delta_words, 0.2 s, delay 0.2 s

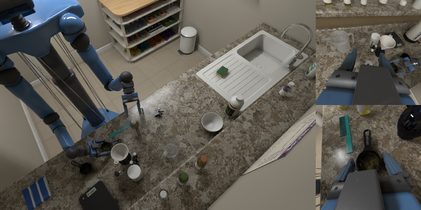R -416 1189 385, 67 65 37, 48 0 -88, 88. L -185 922 499, 18 50 -85, -98 0 -21, 66. Base. Camera 1215, -4 86 52, 100 4 0

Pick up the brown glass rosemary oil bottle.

R left 10 up 12 near 5 L right 6 up 5 near 8 ccw 3
